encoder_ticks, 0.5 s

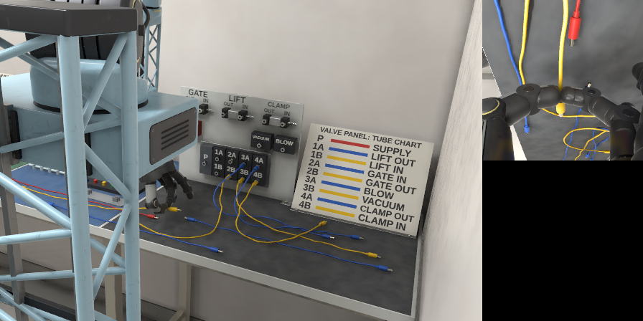R joints -23 67 4 106 -68 21 91, 601 187 906, 10 -26 -96, 100 3 9, 0, tips 0 -14 158, 30 94 176, 0 7 161, -30 94 176. Torso joints 827. Camera -487 -442 1528, 88 33 -34, 37 -93 6
1782,2809,2091,3256,1271,2289,3083,0,0,-14,158,30,94,176,0,7,161,-30,94,176,827

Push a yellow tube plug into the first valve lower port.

1751,2777,1941,3347,1033,2124,3162,0,0,0,150,30,94,176,0,-15,146,-30,94,176,828
